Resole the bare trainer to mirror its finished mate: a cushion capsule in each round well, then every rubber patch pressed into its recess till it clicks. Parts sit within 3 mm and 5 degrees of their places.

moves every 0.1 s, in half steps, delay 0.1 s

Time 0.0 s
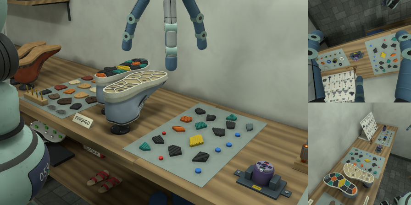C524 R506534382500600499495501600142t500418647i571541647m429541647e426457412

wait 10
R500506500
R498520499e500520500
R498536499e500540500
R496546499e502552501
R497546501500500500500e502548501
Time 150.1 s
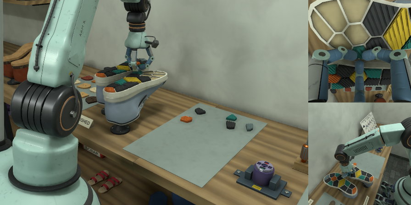C524 R486592528500600500404500471011t500487633i512507633m488507632e463495451

R498506499t500505500i496498500m504498500
R498506499t500505500i496497500m504498500
R500510500t500505500i496497500m504498500
R502514501t500504500i496497500m504497500
R500518500t500502498i497498498m503498498
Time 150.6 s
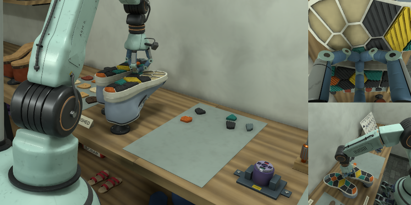C524 R486594528500600500404500471000t500493633i507504633m493504633e463495452

R500524500t500505497i494496496m506496496
R500534500t500507495i491495493m509495493
R500538500
Rm509494495
R500534500
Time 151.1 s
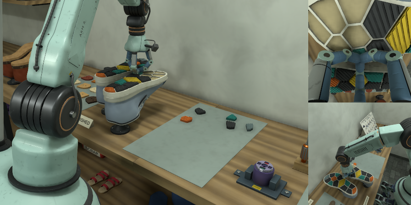C524 R486595528500600501404501471000t500494630i506504630m494504630e463495452

Ri492495497
hold
R500530500t500505499m508495497
R500510500t500501500i496497499m504497499
R500490500t500495501i502501501m498501501
R507478497497502501500t500480502i517510502m483509502
R520474492500506500500t500477502i520512501m480512501
R544478481500512500500t500482502i517510501
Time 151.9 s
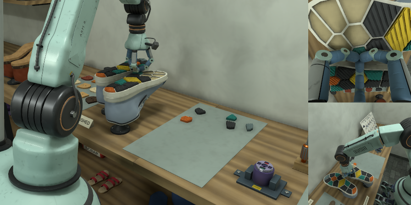C524 R486592528500600500404500472008t500487632i510506631m490506632e463495452

R568482471500514500500
R591488462500516500500
R602496456500518500500t500499499
R604508457500518500500t500500499
R603522459498518499500
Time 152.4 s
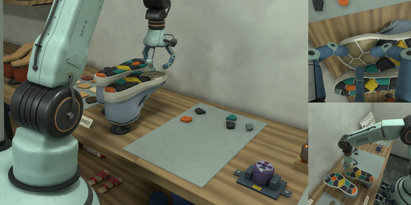C524 R506588520500600500401500485046t500469633i526515632m474516632e468494448

R596540461498518499500
R584560465499518497500
R563582475499518497500
R542600485500518500500
R523612494500516500500
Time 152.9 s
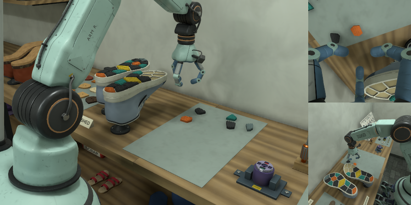C524 R530601510500600500400500502046t500469633i527516632m473516632e479501450

R510610500499514497500
R500592500499510497500
R496574502501506498500
R497550501
R499530502
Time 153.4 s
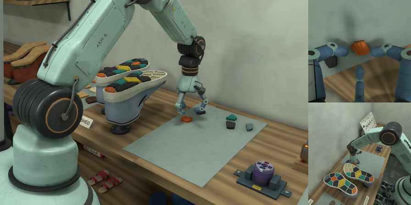C524 R533629509500600500401500514046t500469633i527516632m473516632e488512459

R500514500
hold
hold
hold
R500508500
R500516500
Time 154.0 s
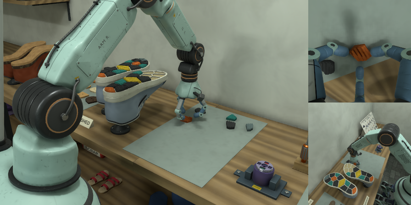C524 R533632509500600500401500514046t500469633i527516632m473516632e489513460

R500514500
R500510500t500504500i496498500m504497500
hold
Rt500503500i496498500m504497500
Rt500505500i496497500m504498500
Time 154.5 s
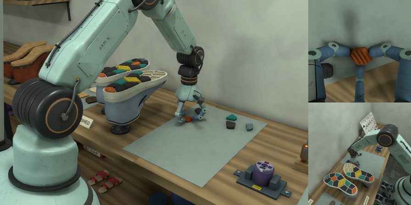C524 R533635509500600500401500514040t500472633i524514632m476514632e489515460

Rt500505500i496497500m504498500
Rt500501500i501500500m501500500
Rt500501498i497498498m503498498
Rt500503497i494496496m506496496
R500500500t500505497i491495495m508495495
